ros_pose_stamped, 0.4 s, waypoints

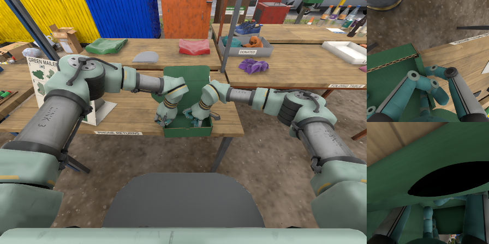R 565 -51 818, 12 30 -95, -64 75 15, 10, tips 0 -1 147, 16 10 108, -17 9 108. L 523 110 855, 4 35 -94, -36 88 31, 53, tips 0 -3 137, -20 12 88, -59 -49 147. Base. Head 0 50. Camera 93 0 1376, 65 0 -76, 0 -100 0
right_pose: {position: {x: 0.5647, y: -0.0510, z: 0.8183}, orientation: {x: -0.332, y: 0.929, z: 0.121, w: 0.109}}
right_gripper: {position: 0.0101}
right_thumb: {thumb_x: 0.0000, thumb_y: -0.0013, thumb_z: 0.1470}
right_index: {index_x: 0.0161, index_y: 0.0096, index_z: 0.1080}
right_middle: {middle_x: -0.0165, middle_y: 0.0094, middle_z: 0.1081}
left_pose: {position: {x: 0.5231, y: 0.1097, z: 0.8545}, orientation: {x: -0.175, y: 0.968, z: 0.171, w: 0.053}}
left_gripper: {position: 0.0529}
left_thumb: {thumb_x: 0.0000, thumb_y: -0.0031, thumb_z: 0.1372}
left_index: {index_x: -0.0197, index_y: 0.0122, index_z: 0.0883}
left_middle: {middle_x: -0.0594, middle_y: -0.0489, middle_z: 0.1475}
base: {forward: 0.0000, left: 0.0000, turn_left: 0.000}
head: {pan: 0.001, tilt: 0.872}

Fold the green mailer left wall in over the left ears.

right_pose: {position: {x: 0.5674, y: -0.0548, z: 0.8243}, orientation: {x: -0.350, y: 0.924, z: 0.121, w: 0.100}}
right_gripper: {position: 0.0202}
right_thumb: {thumb_x: 0.0000, thumb_y: -0.0163, thumb_z: 0.1530}
right_index: {index_x: 0.0162, index_y: 0.0098, index_z: 0.1080}
right_middle: {middle_x: -0.0167, middle_y: 0.0092, middle_z: 0.1079}
left_pose: {position: {x: 0.5290, y: 0.1114, z: 0.8525}, orientation: {x: -0.126, y: 0.980, z: 0.151, w: 0.018}}
left_gripper: {position: 0.0584}
left_thumb: {thumb_x: 0.0000, thumb_y: -0.0148, thumb_z: 0.1283}
left_index: {index_x: -0.0180, index_y: 0.0050, index_z: 0.1011}
left_middle: {middle_x: -0.0617, middle_y: -0.0470, middle_z: 0.1475}
base: {forward: 0.0001, left: 0.0000, turn_left: 0.000}
